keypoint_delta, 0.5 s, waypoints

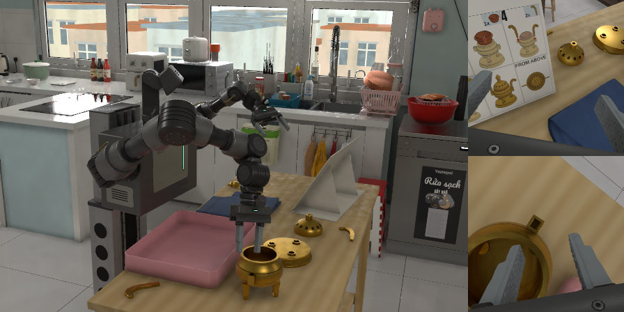R 55 672 1365, -5 93 -37, -87 -22 -44, 48. L 190 539 2228, 47 50 -73, -87 14 -47, 110. Base. Camera 842, 1 28 96, 100 -2 0

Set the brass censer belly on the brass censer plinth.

R493559511498499499498499500 L500500500
